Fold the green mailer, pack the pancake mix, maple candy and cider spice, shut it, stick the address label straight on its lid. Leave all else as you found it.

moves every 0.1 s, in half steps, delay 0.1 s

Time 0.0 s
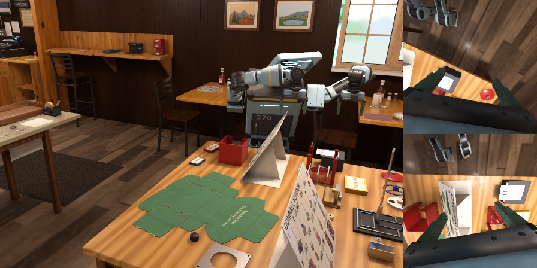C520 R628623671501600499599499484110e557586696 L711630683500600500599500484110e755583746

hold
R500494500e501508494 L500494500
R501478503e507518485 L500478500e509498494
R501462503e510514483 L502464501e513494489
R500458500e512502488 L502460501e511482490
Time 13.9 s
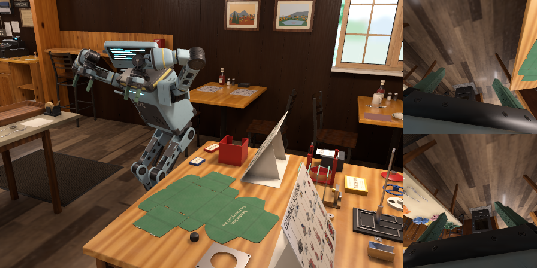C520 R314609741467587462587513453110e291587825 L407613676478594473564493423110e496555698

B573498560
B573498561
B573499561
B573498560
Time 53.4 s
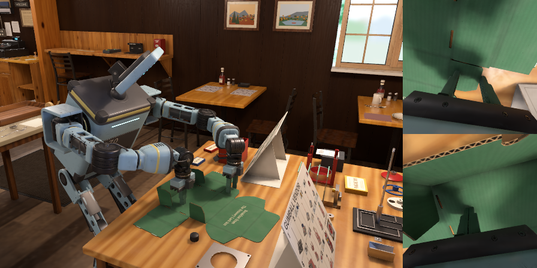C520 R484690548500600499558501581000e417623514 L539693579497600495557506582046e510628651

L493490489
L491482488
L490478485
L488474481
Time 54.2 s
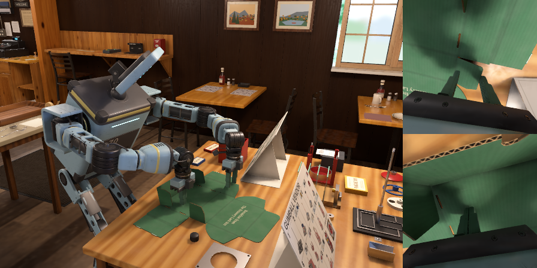C520 R484690548500600499558501581000e417623514 L537684577497600495557506582046e510624650

L514548520e505516522
L511548513
L506534501
L497516489
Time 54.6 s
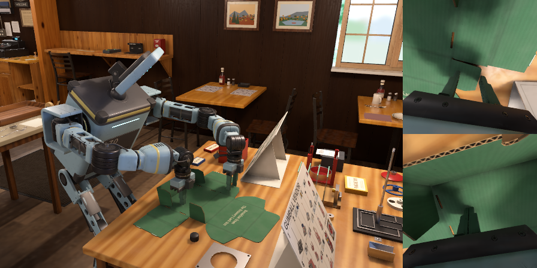C520 R484690548500600499558500581000e417623514 L539691579496600494557507582044e511627653

L490500485
L493488489
L490476485
L486468480
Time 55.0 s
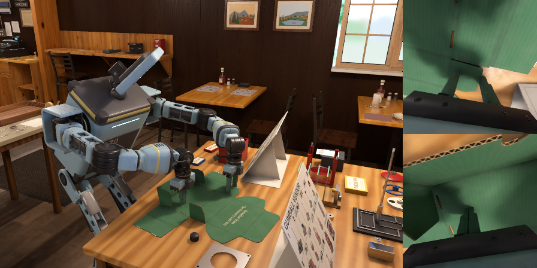C520 R484690548500600499558501581000e417623514 L539691579496600494557507582046e511627652

L482464472
L478466468
L473472463
L472480457
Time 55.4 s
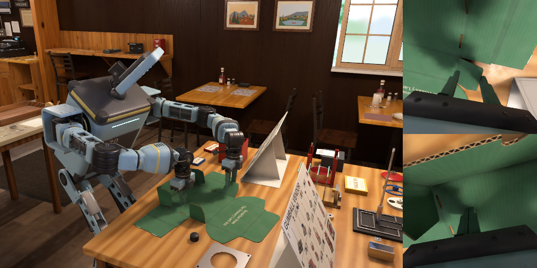C520 R484690548500600499558501581000e417623514 L536683576497600495557506582046e510624650

L473488456
L470500454
L469512451e482498456
L469520451
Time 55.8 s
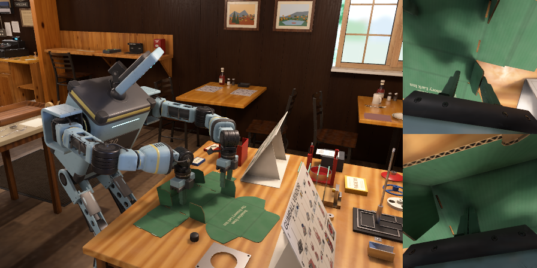C520 R484690548500600499558500581000e417623514 L530680566496600494557508582044e508623642

L473528456
L476540462
L483546471
L491544480
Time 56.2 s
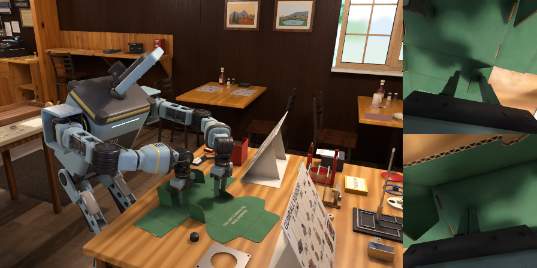C520 R484690548500600499558500581000e417623514 L523685557496600494557508582044e503625634

L497532489
L502516497
hold
hold
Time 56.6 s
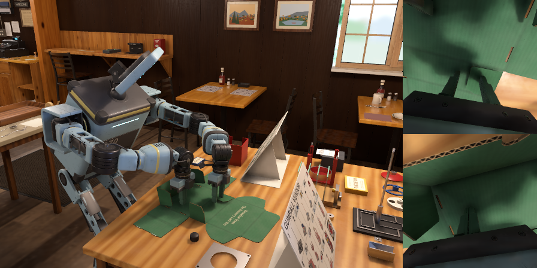C520 R484690548500600499558500581000e417623514 L522690555496600494557507582044e501628631

L517486510505500499500
L533462523510500495500
L548458529509500494500
L550476533505500496485
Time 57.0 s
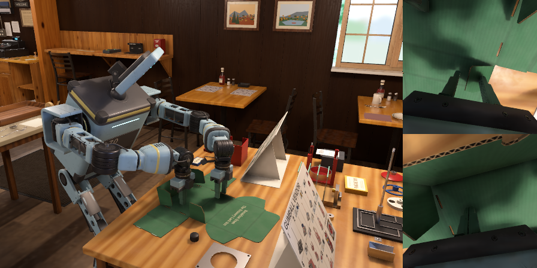C520 R484690548500600500558500581000e417623514 L525686557498600498557503582044e501625631

L550496530
L544508527502500501465
L530510520
L517506515e507494511
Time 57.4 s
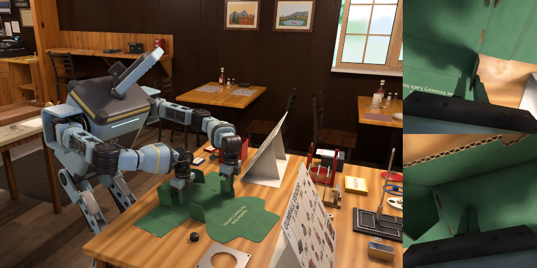C520 R484690548500600499558500581000e417623514 L535684564500600500557500582009e503623633

hold
L504502500
hold
hold
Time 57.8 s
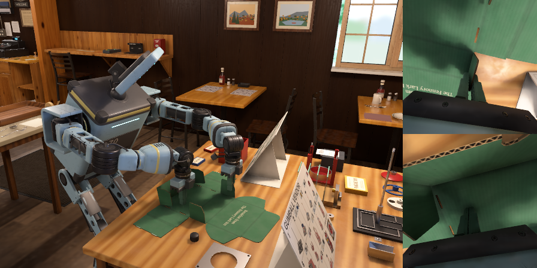C520 R484690548500600499558500581000e417623514 L537684566500600500557500582007e504623635

hold
hold
L504504498
L505506496
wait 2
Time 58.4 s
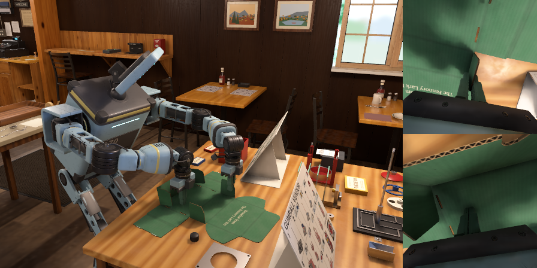C520 R484690548500600499558500581000e417623514 L537684566500600500557500582007e503623634

hold
L502502501500502500497
L500498504498502499500
L492488509496502495500
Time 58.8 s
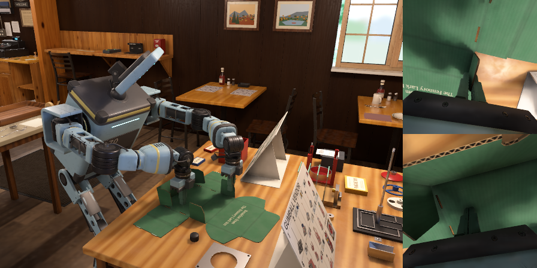C520 R484690548500600500558500581000e417623514 L537684566500600500558500582004e503623634

L480478518495500490500
L472476523493500489497
L468478525495502490500
L462482524494504491500
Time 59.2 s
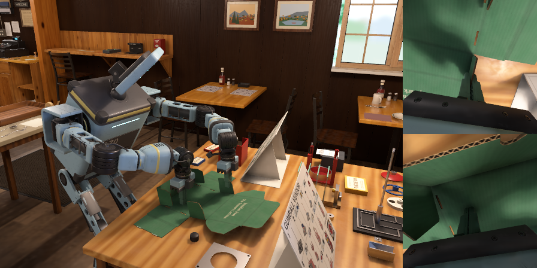C520 R484690549500600500558500582000e417623514 L533681569507600495557500582002e509621646

L457488521494504491504
L454496521494504494500
L454504521496504495500e509494536
L454516521496506495504
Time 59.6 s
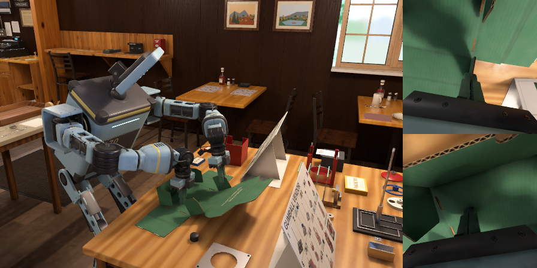C520 R484690549500600500558500582000e417623514 L528679574517598489556499583004e513620657

L457524521494506494500
L461534521494504494500
L465544519498504496500
L474556512500504500500
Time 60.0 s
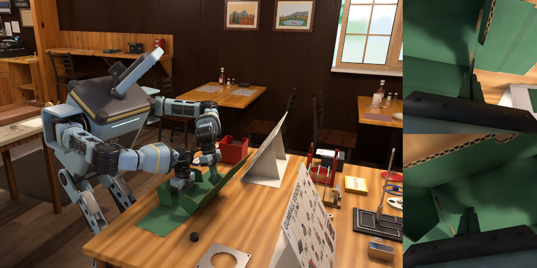C520 R484690549500600500558500582000e417623514 L519680579526595482557501582003e514620665

L484562507
L493558500
L500550496
R501530491 L503548495504502505500
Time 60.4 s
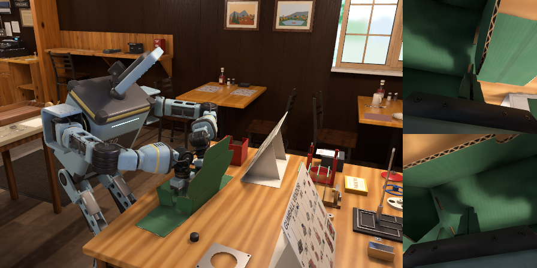C520 R484690549501600500558500582000e417623514 L515686582528594480557500582003e514624667

R500532493 L504538493
L503532495502502504504
L503532495
L504532493
